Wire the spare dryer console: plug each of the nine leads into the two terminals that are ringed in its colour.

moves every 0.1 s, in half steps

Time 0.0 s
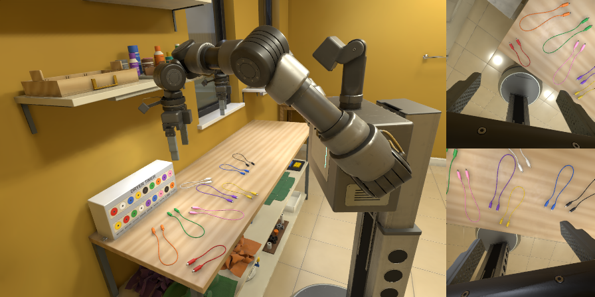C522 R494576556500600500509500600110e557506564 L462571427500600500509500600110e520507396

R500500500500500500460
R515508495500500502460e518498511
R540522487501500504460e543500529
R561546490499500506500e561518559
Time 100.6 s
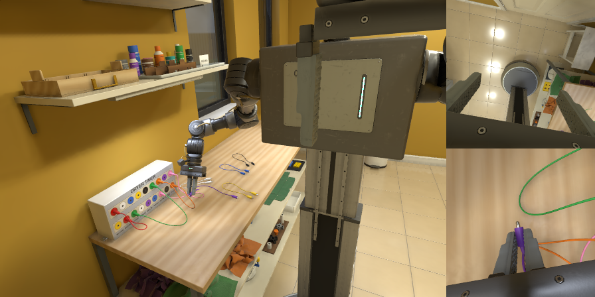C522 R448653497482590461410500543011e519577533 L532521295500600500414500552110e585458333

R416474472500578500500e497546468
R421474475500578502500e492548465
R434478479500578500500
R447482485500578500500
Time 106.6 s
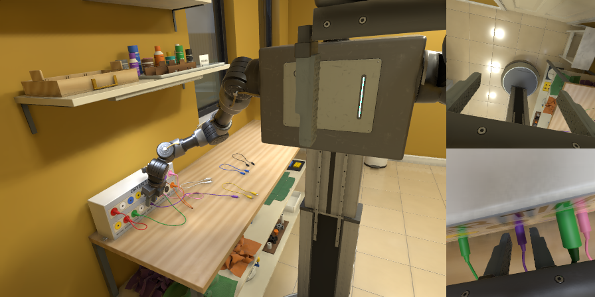C522 R401664503462590520548500588027e484587518 L531522295500600500414500552110e585458333

R533430480
R546404474e509496505
R553392475500496500500e489464528
R558394480502484500500e475416559
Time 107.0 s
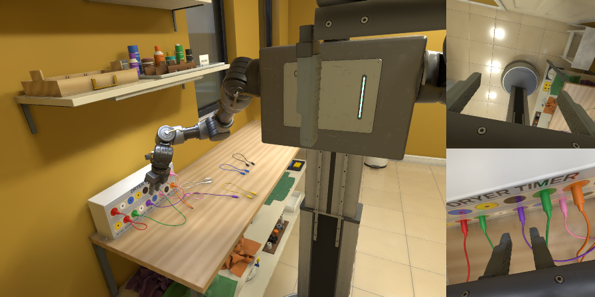C522 R410644497460590519545501589027e486585522 L532522295500600500414500551110e584458333

R563424487501466496500e500398573
R560468498499442492500e559438561
R556500509499426492500e605492535
R551514516499420496500e613520511
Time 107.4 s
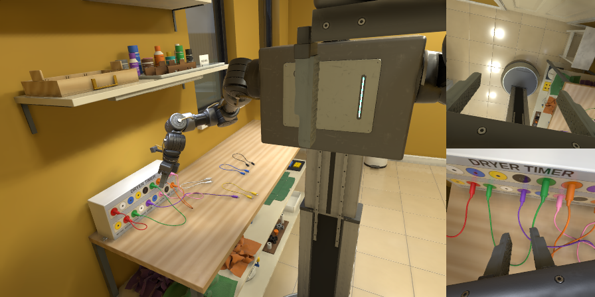C522 R422638498460592502504499600027e496573533 L531522295500600500414500552110e584458333

R549518514500420498500e595524498
R549522514499420496500e569508503
R549522514501420496500
R549520516504420497500
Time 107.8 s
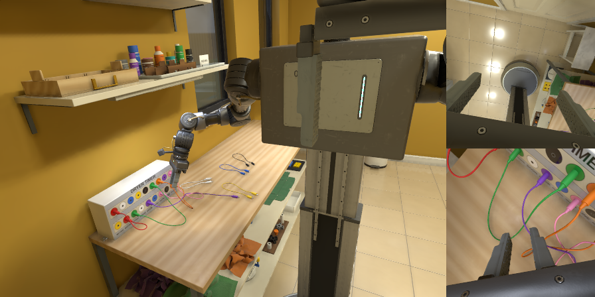C522 R432642500467593481449500586027e511574534 L531522295500600500414500551110e584458333

R552522520504420497500e517488507
R554522519504420497500e507494503
R558522519504420497500
R564522520506420497500
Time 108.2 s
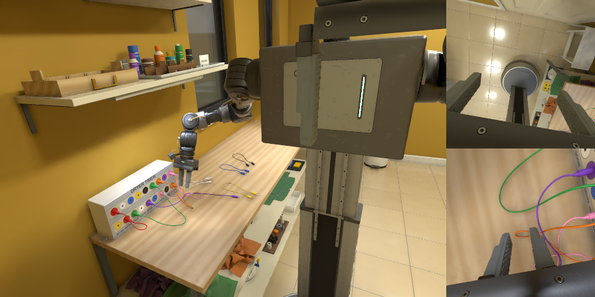C522 R444647505484594469411500545027e513571536 L532521295500600500414500552110e585458333

R571526525506422497500
R582530527506422499500
R590532529506420499500
R596532530508420501500e515482508
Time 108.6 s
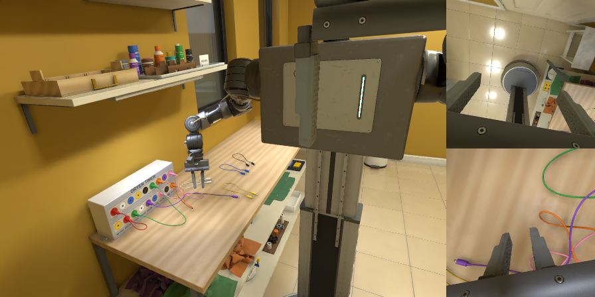C522 R461653510503595469401500489027e513563540 L531522295500600500414500552110e585458333

R596532530509420503500e529498501
R597534532507420503500e538508496
R595534533507420503500e543510493
R595532533507420503500e553512489
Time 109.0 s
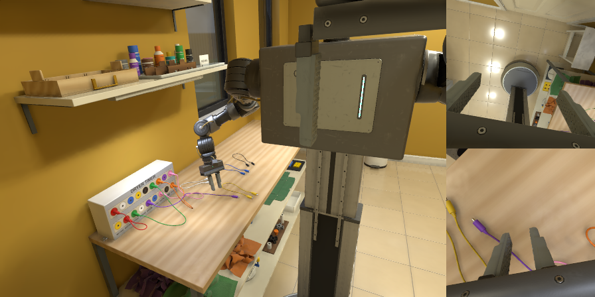C522 R481660517516597480423500437027e520564539 L531521295500600500414500552110e585458333

R590532531505424505500e559510488
R582530529505430505500e560510486
R569524525503440506500e556508484
R552518520503454504500e546506486
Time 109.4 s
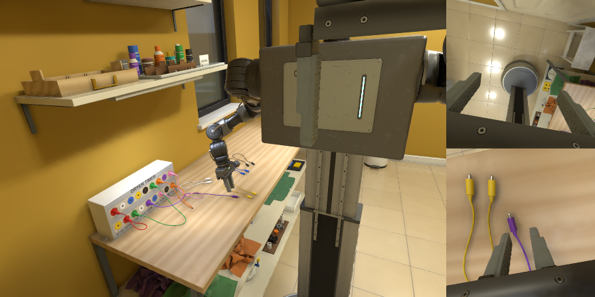C522 R497666523520598491460500408027e533566537 L532521295500600500414500552110e584458333

R535512512502470502500e531504491
R515506506
hold
R498500500500500500500
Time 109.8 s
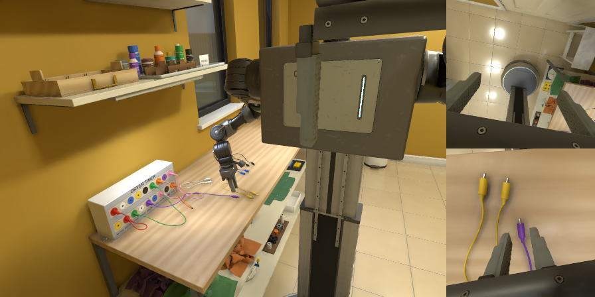C522 R500667524520598494469500405027e537566535 L531521295500600500414500552110e584458333

hold
R500502500
R500514500500506500500
R498528500500512500500
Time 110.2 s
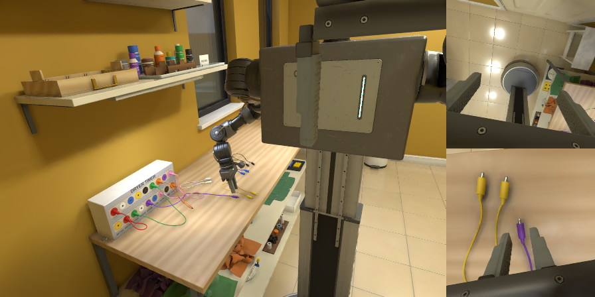C522 R500669524520598493466500406027e537567535 L532521295500600500414500552110e584458333

R498540500500514500500
R496544503500510500500
R498538502500506500500
R500526500
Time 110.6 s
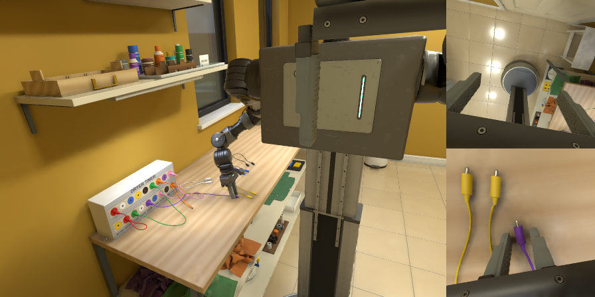C522 R500677524519598491460500408027e535573532 L531521295500600500414500552110e584458333

R502514500
hold
hold
hold
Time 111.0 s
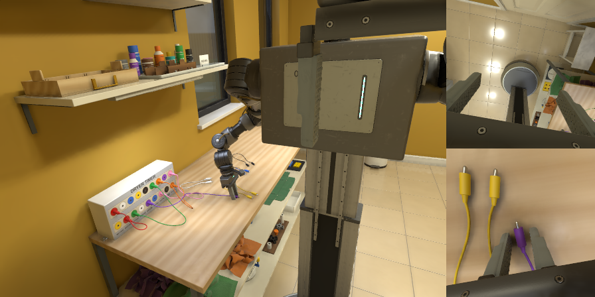C522 R500678524519598492460500408027e535573532 L532522295500600500414500552110e584458333

hold
R500502500500500500473
hold
hold
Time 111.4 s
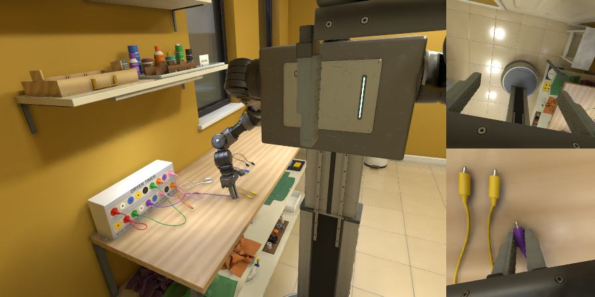C522 R500678524519598492460500408012e535573532 L532522295500600500414500552110e584458333

hold
hold
hold
R498488500
R494458499500504500500
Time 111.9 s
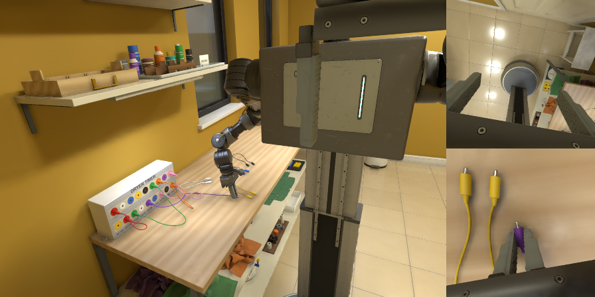C522 R500676524519598492460500408011e535573532 L531522295500600500414500552110e584458333

R477432498500518500500e503470516
R455428497500544500500
R432438495498566500500
R422452497498574498500e457480519
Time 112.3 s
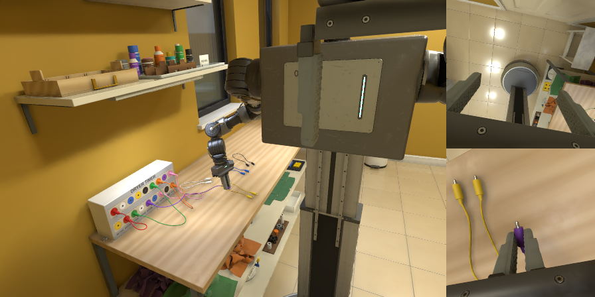C522 R489663523515598486431500427011e533568535 L532522295500600500414500552110e585458333

R418464498500576498500e454484518
R417468500500578500500
R418470498500576500500
R421466499500576500500e467492508
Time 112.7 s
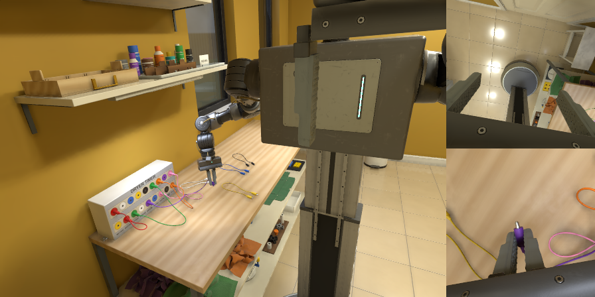C522 R472656523506598480403500474011e525566538 L531521295500600500414500552110e584458333

R421466499500578500500e467488510
R419466499500578500500
R419470499500576500500
R419470501500576500500
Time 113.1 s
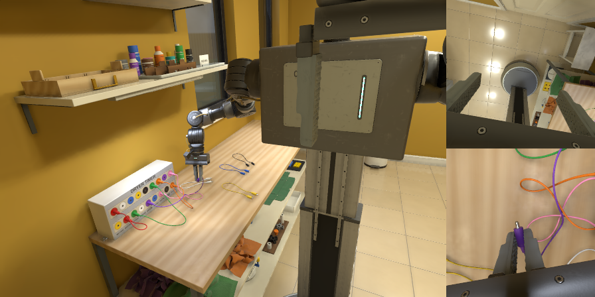C522 R455649523494598480404500529011e518566539 L531521295500600500414500552110e584458333

R421470503500576500500
R425470502500578500500e464492504
R434472503500576502500e468492503
R446476503500576500500
